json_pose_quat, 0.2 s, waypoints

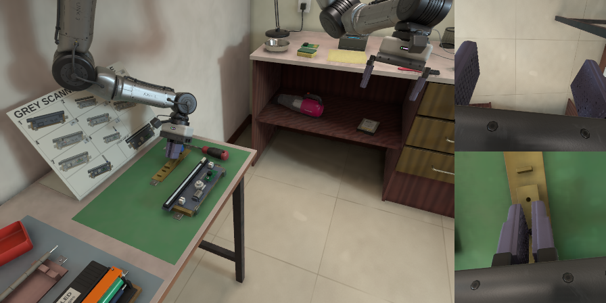R 81 -186 36, 30 -50 -82, -86 -51 0, 8. L 524 195 323, 6 -33 -94, -91 -40 8, 94. Base. Camera 847 -447 621, -68 42 -60, 55 83 -4
{"right": {"position": [0.081, -0.186, 0.036], "rotation": [0.149, 0.829, -0.471, 0.263], "gripper": 0.008}, "left": {"position": [0.524, 0.195, 0.323], "rotation": [0.125, 0.829, -0.533, 0.117], "gripper": 0.094}, "base": [0.000, 0.000, 0.000]}

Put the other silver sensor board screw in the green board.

{"right": {"position": [0.081, -0.186, 0.037], "rotation": [0.150, 0.829, -0.471, 0.263], "gripper": 0.000}}
